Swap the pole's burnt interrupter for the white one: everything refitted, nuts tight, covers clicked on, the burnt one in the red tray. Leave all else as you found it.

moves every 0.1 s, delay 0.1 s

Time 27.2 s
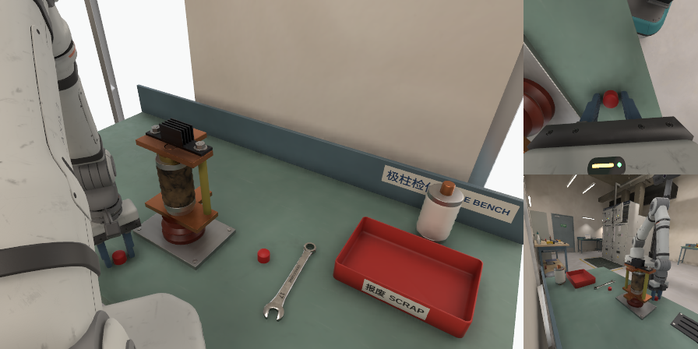C534 R424647387500600500419500441038e438504350

R505460507500502500487
R507452511500503500500
R508447513500504500500
R508444513499504499500
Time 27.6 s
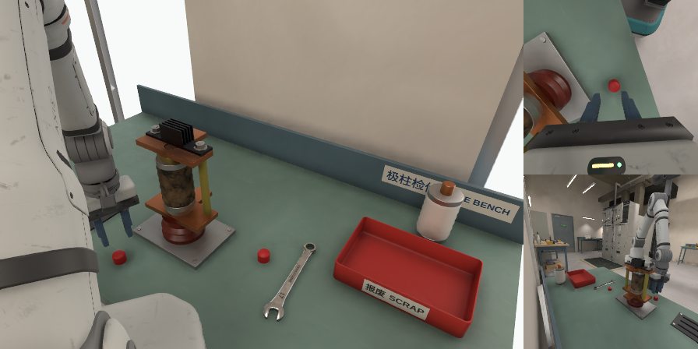C534 R425631389499600500418500443038e442494343

R507444512499503499500
R506444512500503500500
R507444513500504500500
R510446517500504500500
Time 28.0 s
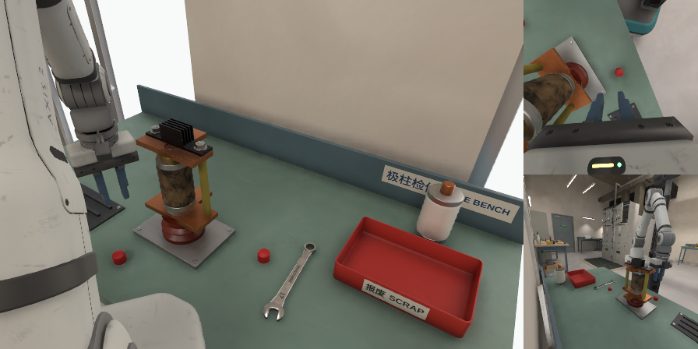C534 R428608394500600500415500447025e448484332

R514449521500503500500
R519456528500503500500
R524463535500504500500
R528475540499504499500
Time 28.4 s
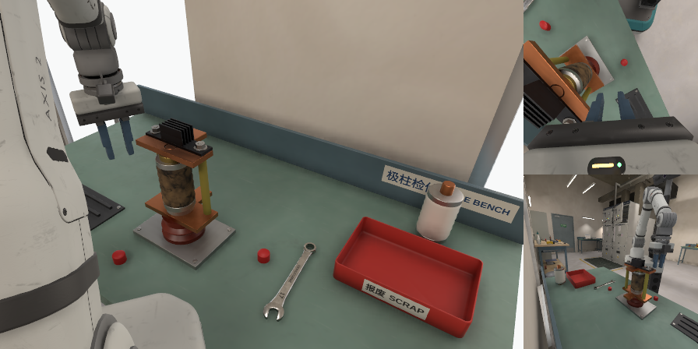C534 R433588402499600500413500451025e453479326

R529485541499503499500
R523497532500502500500
R515507521501502500500
R507513510
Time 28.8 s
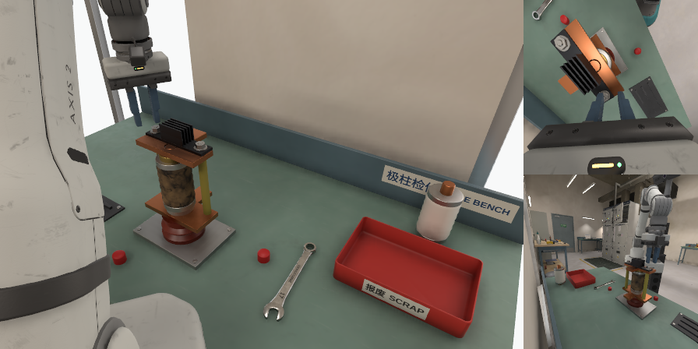C534 R444580418500600499410500456025e457484334

R502514504
R500510500500500500500
hold
hold
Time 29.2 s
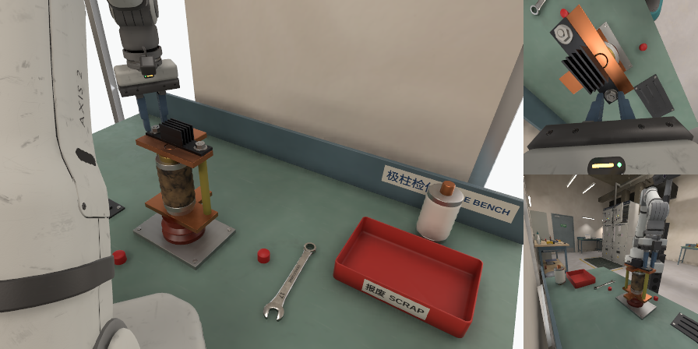C534 R445585420500600500410500456025e457486338

hold
hold
R500500500500500500475
hold
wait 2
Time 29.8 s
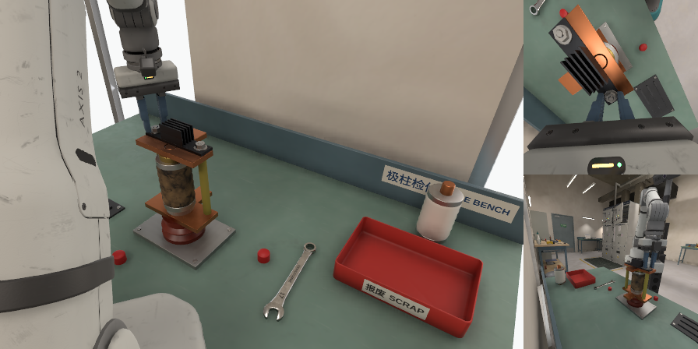C534 R445586420500600500410500457019e457487338

hold
hold
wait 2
R500500501500488500500
R500500501500477500500
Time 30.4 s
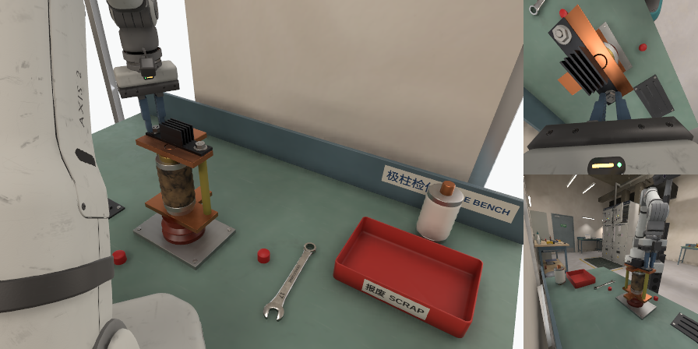C534 R445586420500600500410500456016e457487338

R500500500500470500500
R500500500500471500500
R500500500500481500500
R500500500500492500500
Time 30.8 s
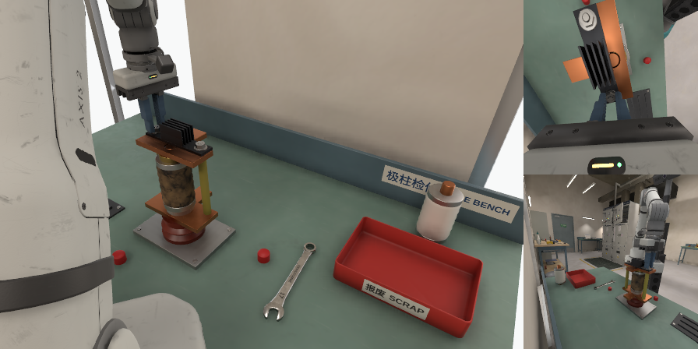C534 R445586420500600500433500426016e457486338

hold
hold
R500500500500477500500
R500500500500454500500
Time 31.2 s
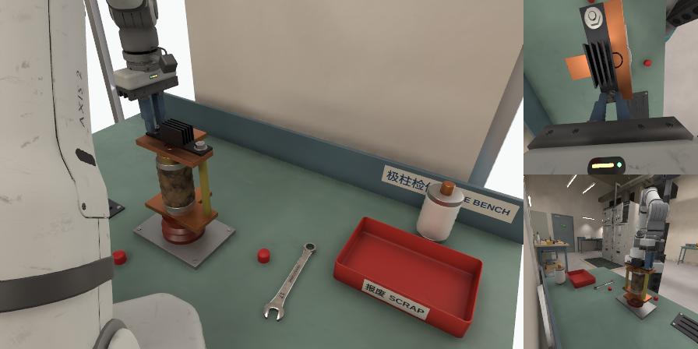C534 R445586420500600500436500423016e457487338

R500500500500441501500
R500500500500440501500
R500500500499440500500
R500500500499440500500
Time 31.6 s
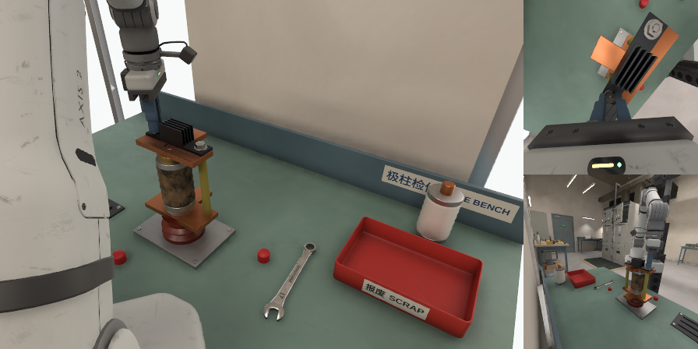C534 R445585420500600500511500401016e457486338

R500500500499440500500
R500500500500440500500
R500500500500440500500
R500500500499440500500
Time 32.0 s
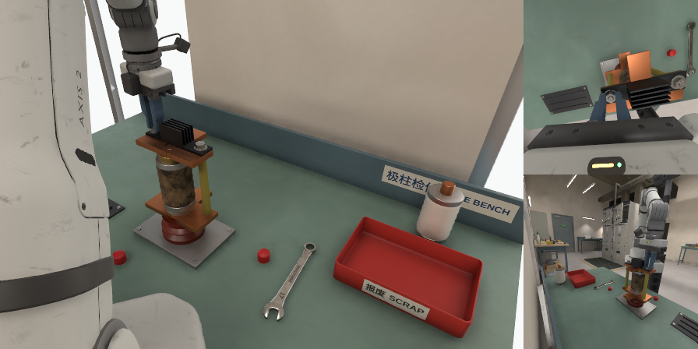C534 R445585421500600500581500441016e457486338

R500500500499440500500
R500500499499440500500
R501500499500440501500
R501500499499440501500
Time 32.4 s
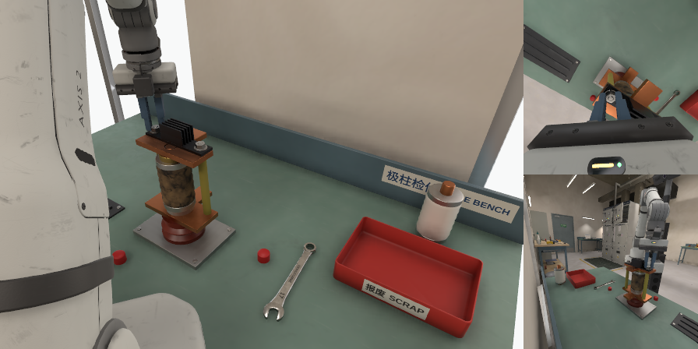C534 R445585421500600500598500520016e457486338

R501500499499440500500
R501500499499440500500
R501500500500440500500
R501500500500440500500
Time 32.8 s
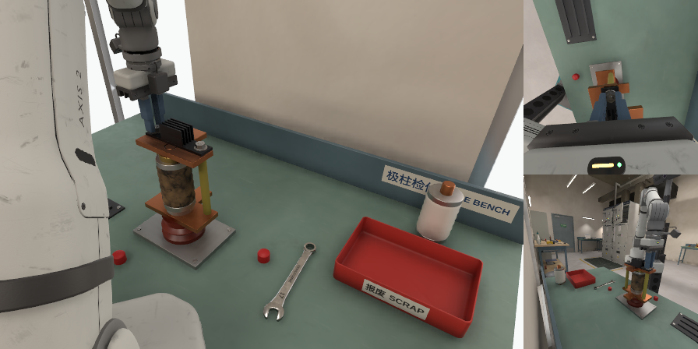C534 R445585420500600500551500586016e457486338

R501500500500440500500
R501500500500440500500
R501500500500440500500
R501500500500440500500
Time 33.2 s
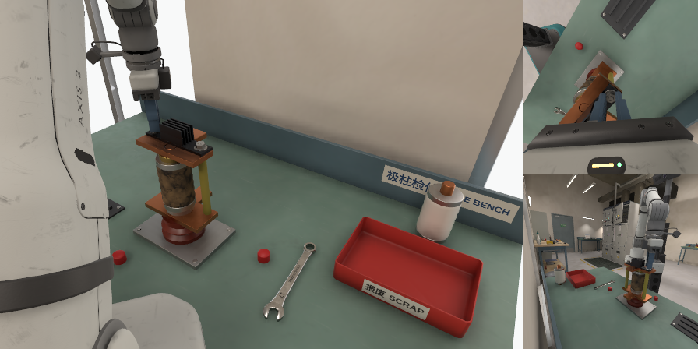C534 R445585420500600500470500596016e457486338

R501500500499440500500
R501500500499444500500
R501500500500463500500
hold
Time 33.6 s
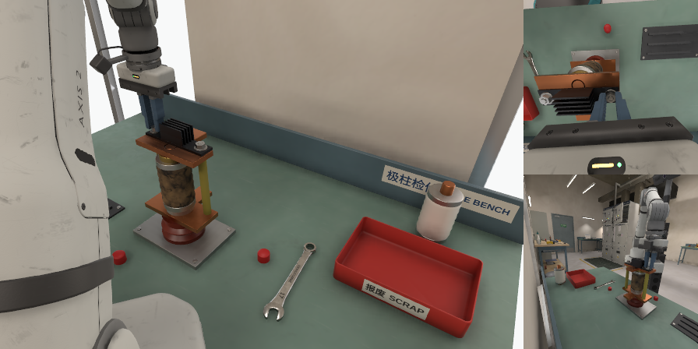C534 R445585420500600500411500546016e457486338

R501500500500497500500
hold
hold
R501500500500501500510
R501500500500501500508
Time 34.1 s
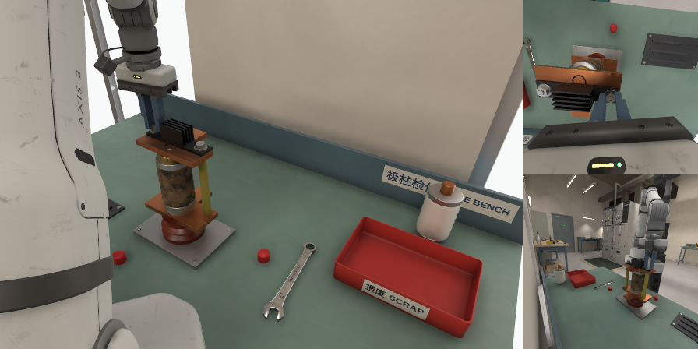C534 R445585420500600500409500540016e457486338

hold
hold
hold
hold
R500500500500512500500
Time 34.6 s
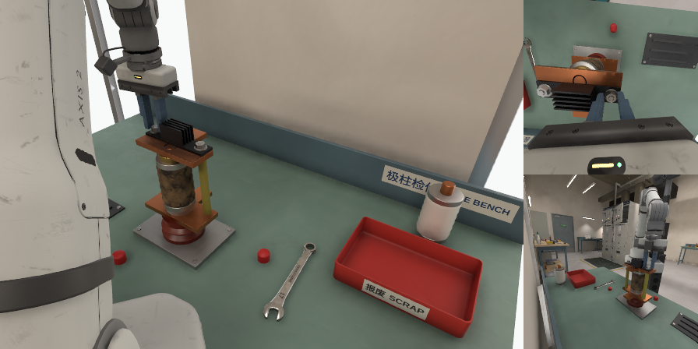C534 R445585420500600500409500541024e457486338

R500500500500533500500
R500500500500550500500
R500500500500557500500
R500500500500558499500
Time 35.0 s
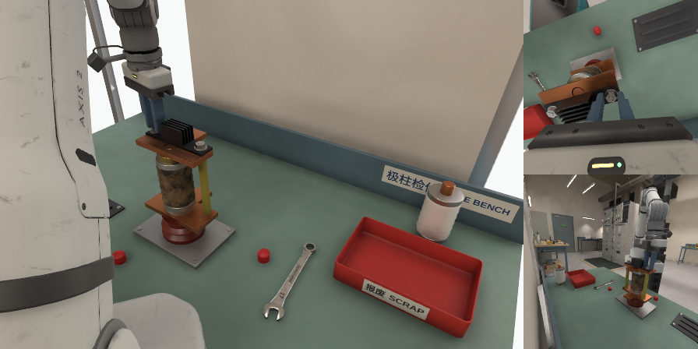C534 R445585420500600500438500579024e457486338

R500500500500558499500
R500500500500558500500
R500499500501558500500
R500499500500558500500
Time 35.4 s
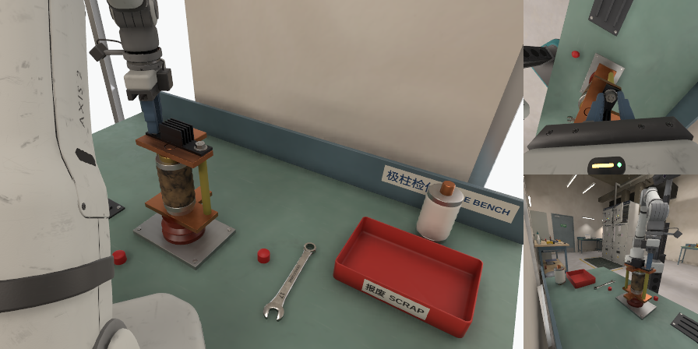C534 R445585420500600500514500599024e457487338

R499500500500558500500
R500500500500558500500
R500500500500558499500
R500499500500558499500
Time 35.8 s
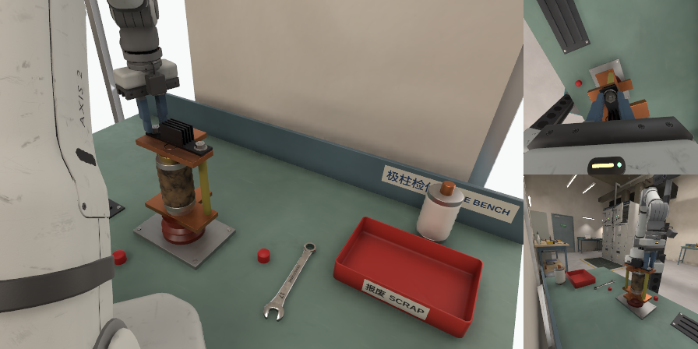C534 R445585420500600500581500558024e457486338

R500500500500558500500
R500500500500558500500
R500500500500558500500
R500500500500558500500
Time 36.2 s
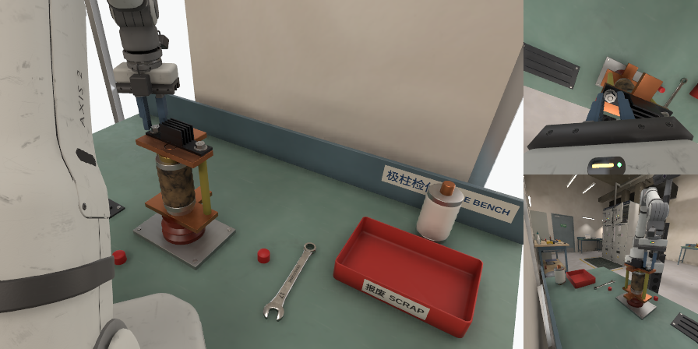C534 R445585420500600500598500482024e457486338

R500500500500558500500
R501500500500558499500
R500500500500558499500
R500500500501558500500
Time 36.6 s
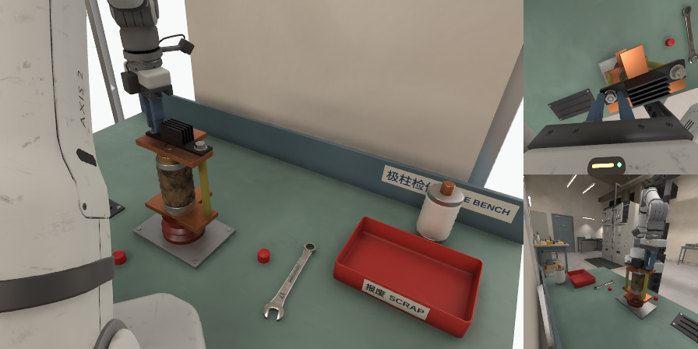C534 R445585421500600499555499416024e457487338

R500499499501558500500
R500499499500558500500
R499500500500558500500
R500501501500558499500
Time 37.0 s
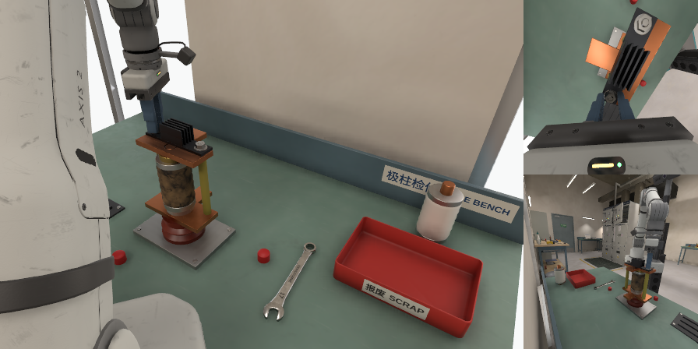C534 R445585420500600500478500403024e457486338

R500500500500558499500
R500500500500546500500
R500499500501525500500
hold
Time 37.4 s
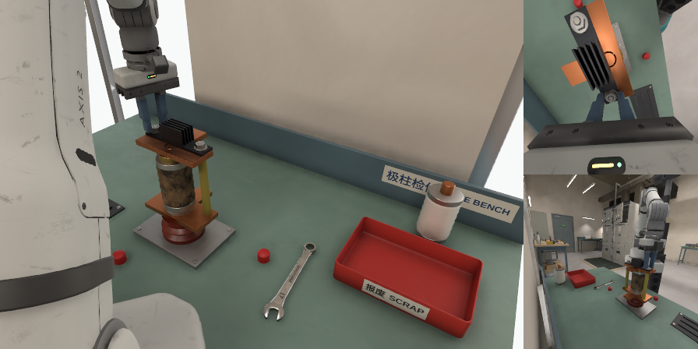C534 R445585420500600500420500440024e457487338

hold
R500500500500499500476
hold
hold
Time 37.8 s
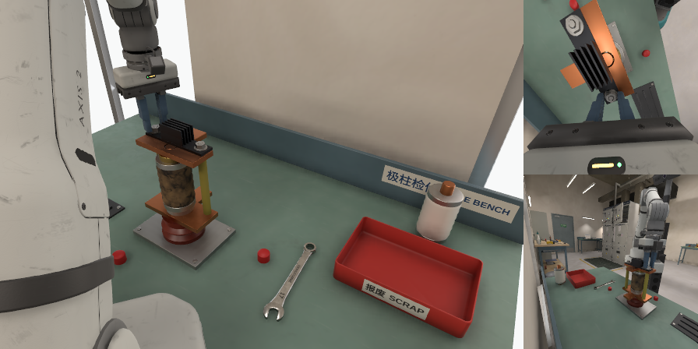C534 R445585421500600500419500441023e457486338

hold
hold
hold
R501500500500488500500
R501500500500467500500
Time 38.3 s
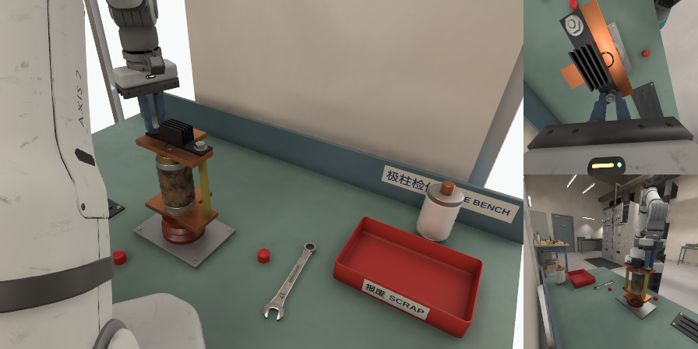C534 R445585420500600500419500441016e457486338

R501500500500450500500
R501500500499443500500
R501500500499441500500
R501500500500441500500
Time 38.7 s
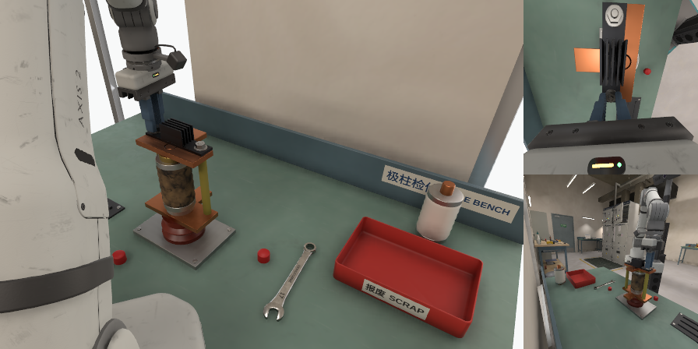C534 R445585420500600500464500407016e457486338

R501500500500441500500
R501500500500441500500
R501500500499441500500
R501500500499442500500
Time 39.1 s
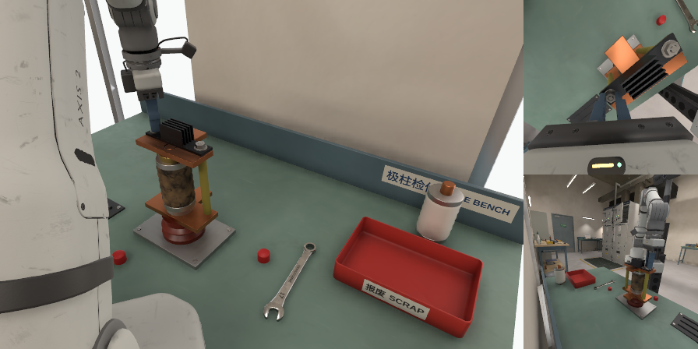C534 R445585420500600500543500410016e457486338

R501500500499442500500
R501500500500441500500
R501500500500441500500
R501500500499442500500
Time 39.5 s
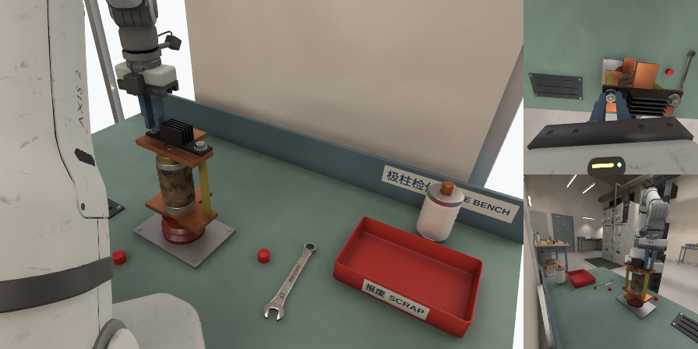C534 R445585420500600500595500468016e457486338

R501500500499442500500
R501500500500442500500
R501500500500441500500
R501500500500442500500
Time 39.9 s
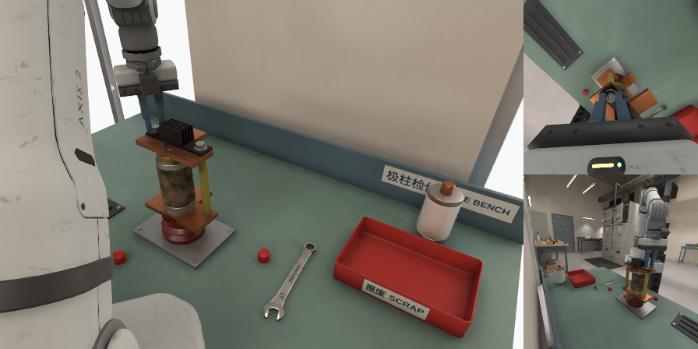C534 R445585420500600500589500546016e457486338

R501500500499442500500
R501500500499442500500
R501500500499441500500
R501500500500441500500
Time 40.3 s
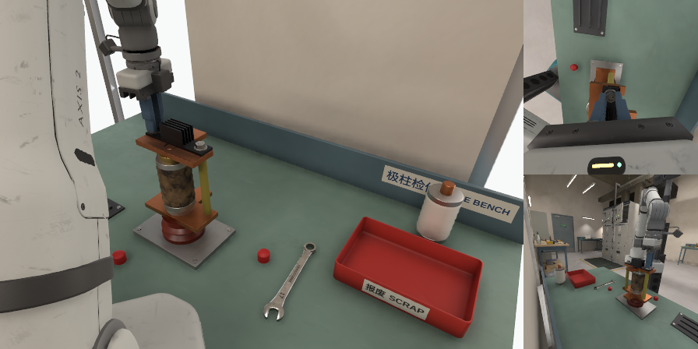C534 R445585420500600500528500596016e457486338

R501500500500442501500
R501500500499442500500
R501500500500442500500
R501500500500442500500
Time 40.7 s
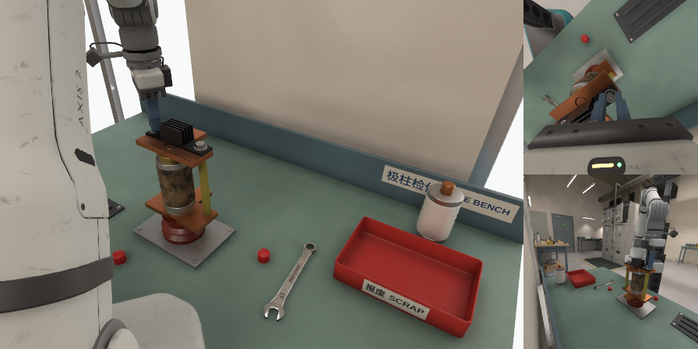C534 R445585420500600500450500587016e457486338

R501500500500454500500
R501500500500475500500
hold
hold
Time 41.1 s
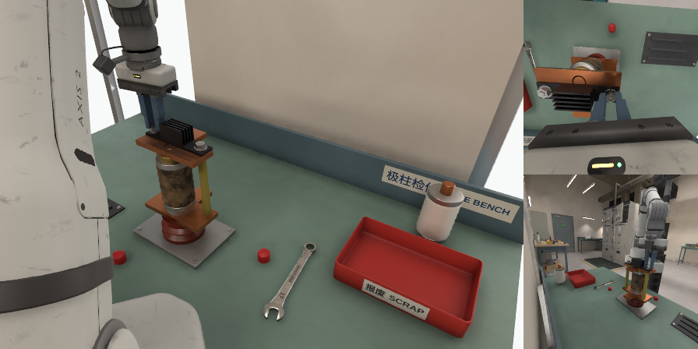C534 R445585420500600500409500542016e457486337

hold
R501500500500500500510
R501500500500500500508
hold
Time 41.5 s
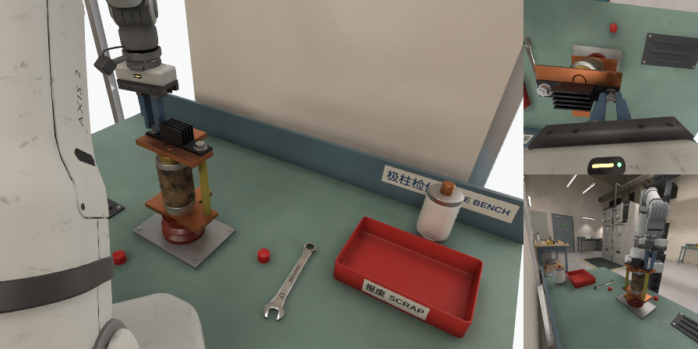C534 R445585420500600500408500540021e457486337

hold
R499500500500513500500
R500500500500534500500
R500500500500551500500
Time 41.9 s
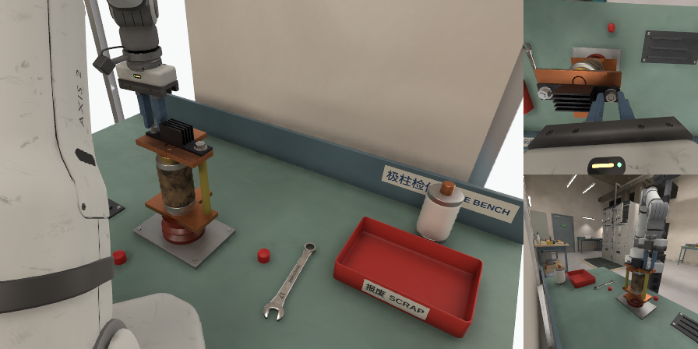C534 R445585420500600500414500551024e457486338

R500500500500557500500
R500500500500558500500
R500500500500558500500
R500500500500558499500
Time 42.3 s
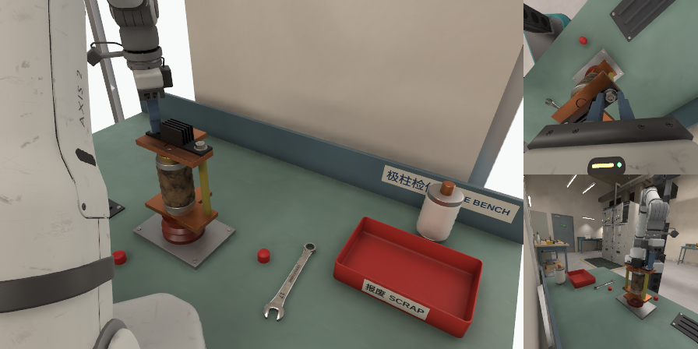C534 R445585420500600500475500597024e458486338

R500500500500558499500
R500500500500558500500
R500500500500558500500
R500499500500558500500
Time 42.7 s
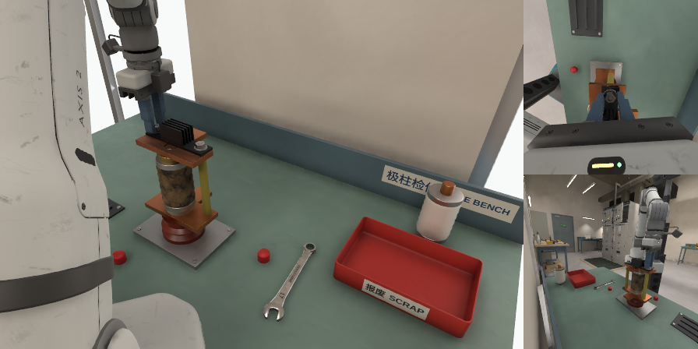C534 R445585420500600500552500585024e457486338

R499499500500558500500
R500500499500558500500
R500500499500558500500
R500500500500558499500
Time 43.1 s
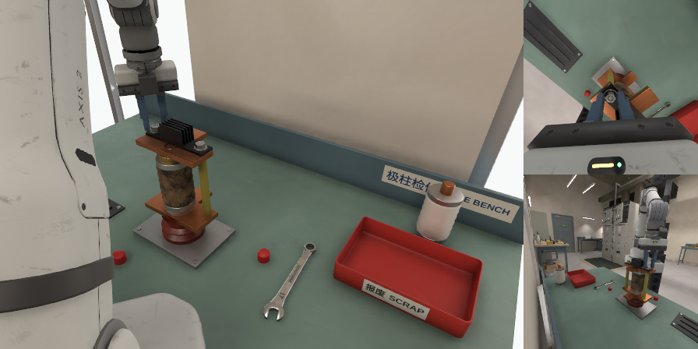C534 R445585420500600500598500521024e457486338

R500500500500558499500
R500500500500558500500
R500500500501558500500
R500499500501558500500
